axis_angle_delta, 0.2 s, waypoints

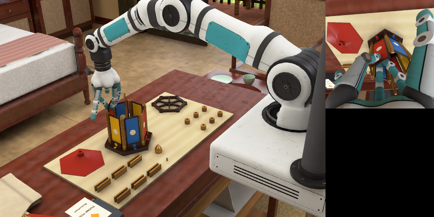R 742 -41 173, -6 -3 -100, -84 -53 6, 4, tips 0 -10 147, 105 -34 135, 7 8 147, -6 7 150, -109 -35 133. Base. Camera -240 844 875, 56 -68 -49, -78 -62 -4

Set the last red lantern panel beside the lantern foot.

position: 0.0 0.0 0.0; rotation: -0.04 -0.17 0.98 0.5; gripper: 0.0; thumb: 0.0 0.4 -0.2; index: 0.0 0.0 0.0; middle: -0.3 -0.3 -0.2; ring: 0.5 -0.5 -0.3; little: 0.0 0.0 0.0
base: 0.0 0.0 0.0
